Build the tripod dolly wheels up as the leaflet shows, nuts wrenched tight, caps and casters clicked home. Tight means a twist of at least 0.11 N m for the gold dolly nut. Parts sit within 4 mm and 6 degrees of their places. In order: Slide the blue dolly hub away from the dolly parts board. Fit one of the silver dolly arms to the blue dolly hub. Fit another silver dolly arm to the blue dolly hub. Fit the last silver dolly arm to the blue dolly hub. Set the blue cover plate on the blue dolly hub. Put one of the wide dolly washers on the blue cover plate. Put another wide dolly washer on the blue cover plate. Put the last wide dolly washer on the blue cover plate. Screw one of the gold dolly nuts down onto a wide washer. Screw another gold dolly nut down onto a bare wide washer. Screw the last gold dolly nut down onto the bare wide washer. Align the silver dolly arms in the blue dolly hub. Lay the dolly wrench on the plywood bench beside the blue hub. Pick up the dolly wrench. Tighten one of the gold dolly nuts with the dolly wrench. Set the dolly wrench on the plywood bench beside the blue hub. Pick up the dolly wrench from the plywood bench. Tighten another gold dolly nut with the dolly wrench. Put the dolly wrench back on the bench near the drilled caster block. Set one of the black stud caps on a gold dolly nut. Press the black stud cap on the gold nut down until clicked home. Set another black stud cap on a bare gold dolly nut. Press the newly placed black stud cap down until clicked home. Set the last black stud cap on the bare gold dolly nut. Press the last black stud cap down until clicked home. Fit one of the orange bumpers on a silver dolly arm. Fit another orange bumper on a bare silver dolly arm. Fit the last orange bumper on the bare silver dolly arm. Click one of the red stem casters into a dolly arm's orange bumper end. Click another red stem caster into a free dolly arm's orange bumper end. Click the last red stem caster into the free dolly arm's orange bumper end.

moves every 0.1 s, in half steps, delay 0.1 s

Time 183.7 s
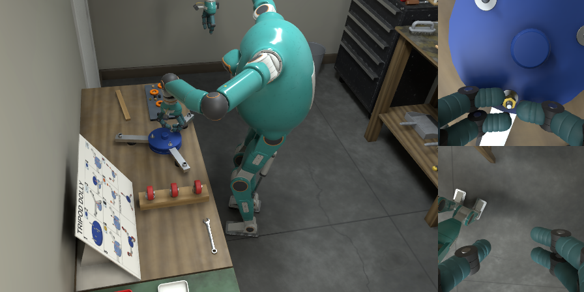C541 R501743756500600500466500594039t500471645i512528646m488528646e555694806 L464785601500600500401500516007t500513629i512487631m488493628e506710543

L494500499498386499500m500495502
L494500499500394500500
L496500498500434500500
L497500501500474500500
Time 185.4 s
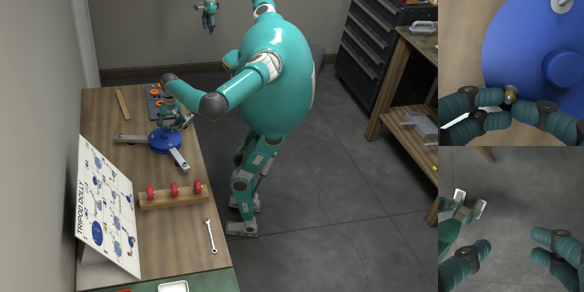C541 R501743756500600500466500594039t500471645i512528646m488528646e555694806 L463785602499600500405499469002t500509629i512486631m488494630e506710543

L507500499502614501500t500495497m500502499
L506500496502614501500i500507497
L504500495500614500500t500494496e503490499
L504500495500614500500t500493496i500508497m500502500
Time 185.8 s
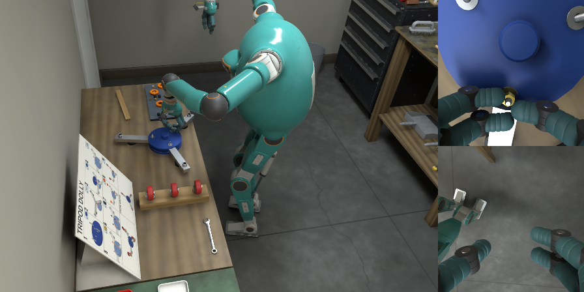C541 R501743756500600500466500594039t500471645i512528646m488528646e555694806 L464785602499600501413499550000t500509629i512487631m488496628e507710543

L503500493500614500500
L501500492500610500500i500508496
L499500493500572500500m500501499
L498500495500528500500
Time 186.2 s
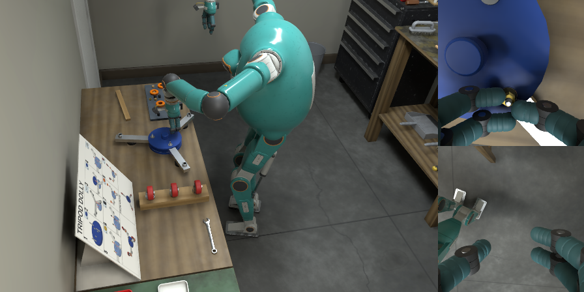C541 R501743756500600500466500594039t500471645i512528646m488528646e555694806 L465785601500600500479500598000t500509630i512487631m488497628e507709542

hold
hold
L496500494t500494496i500507497
L497500492499488502500t500498499i500503499
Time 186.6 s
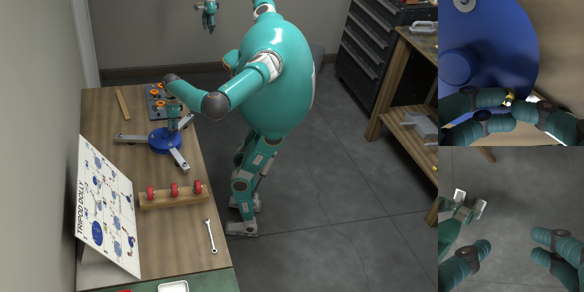C541 R501743756500600500466500594039t500471645i512528646m488528646e555694806 L465785601500600500492500600000t500509630i512487631m488498628e507709542

L496500494497448501500t500501500i500499500m500499500
L495502498498406499500t500502500i500497500m500498500
L494502499498386499500t500503499i500495500m500496500
L495502502498382499500i500497500e494498504
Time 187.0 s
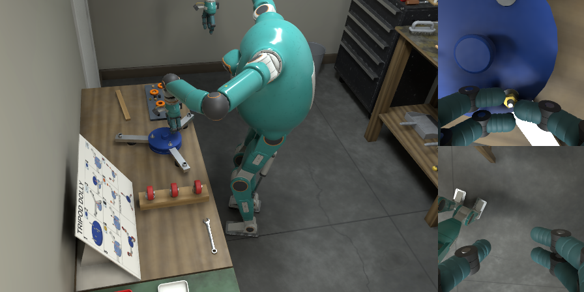C541 R501743756500600500466500594039t500471645i512528646m488528646e555694806 L465785601500600500448500586003t500512630i512486631m488497627e507710542

L495502502500384500500i500501500
L494500504500386500500t500501500m500497501
L495500502498388499500m500495502
L496500500498386499500m500495502
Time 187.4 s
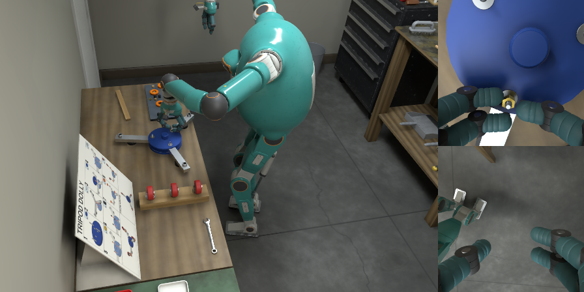C541 R501743756500600500466500594039t500471645i512528646m488528646e555694806 L464785601500600500401500517007t500513629i512486631m488493628e506710543

L494500499500386500500i500501500m500495502
L494500499500394500500
L496500498500432500500m500498501
Li500502499
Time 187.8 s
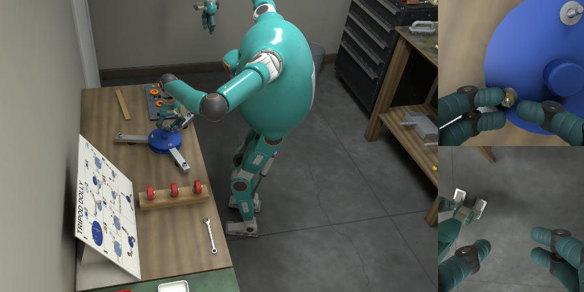C541 R501743756500600500466500594039t500471645i512528646m488528646e555694806 L463785601500600500418500443010t500514629i512486631m488488630e506711543

hold
hold
Li500503498
L499500502t500495500i500502499m500504501
L498500504i500501499
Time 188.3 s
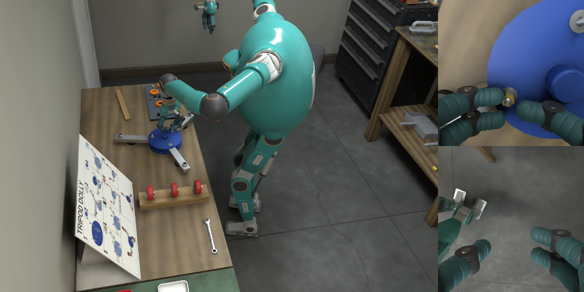C541 R501743756500600500466500594039t500471645i512528646m488528646e555694806 L463785601500600500421500439010t500514630i512486631m488488630e506711543

L498500505499504502500m500505500
Lt500496500m500506500
L502500501500522500500t500496500
L504500502500564500500t500501500m500501500e497492503
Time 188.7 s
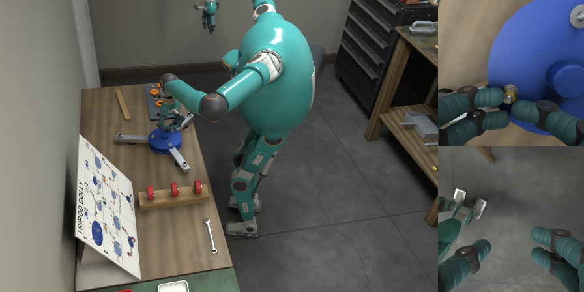C541 R501743756500600500466500594039t500471645i512528646m488528646e555694806 L462785602499600500420499440002t500509630i512486631m488493631e506711543

L506502501500598500500t500499497i500504498m500501498
L506502501500610500500t500496495i500506497m500503497
L506500501500614500500t500494495i500507497m500504497
L507500499500616500500t500494496
